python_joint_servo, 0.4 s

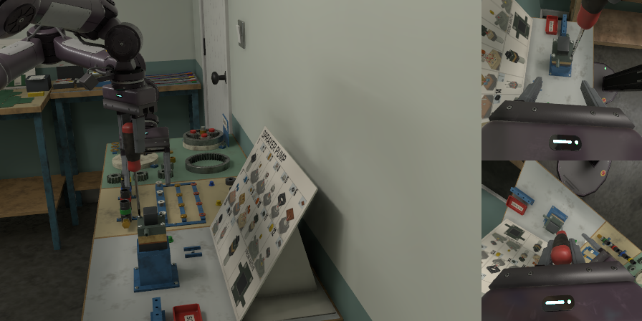R joints 134 -3 -111 85 -71 47 133, 437 77 301, -1 0 -100, -69 72 0, 29. L joints 117 65 -119 115 -51 29 61, 453 159 188, 3 -57 -82, -100 -6 1, 78. Torso joints 728. Base. Camera 539 -1042 646, 10 94 -33, 99 -11 -3
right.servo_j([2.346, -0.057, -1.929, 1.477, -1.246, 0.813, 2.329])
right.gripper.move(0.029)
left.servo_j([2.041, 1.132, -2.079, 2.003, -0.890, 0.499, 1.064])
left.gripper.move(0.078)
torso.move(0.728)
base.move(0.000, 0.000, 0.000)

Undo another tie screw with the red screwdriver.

right.servo_j([2.307, -0.054, -1.905, 1.470, -1.279, 0.777, 2.403])
right.gripper.move(0.000)
left.servo_j([2.040, 1.132, -2.080, 2.002, -0.890, 0.499, 1.063])
